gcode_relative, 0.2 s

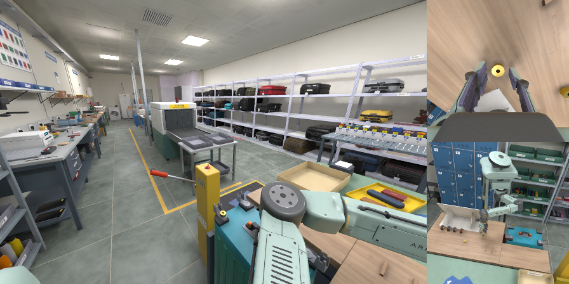R 646 -248 38, 0 0 -100, 64 -77 0, 44. Base. Head 37 17. Camera 230 56 535, 76 58 -29, 61 -80 0

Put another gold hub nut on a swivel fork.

G91 G1 X-0.1 Y-0.4 Z-6.9 A0.0 B0.0 C0.0 S15.3
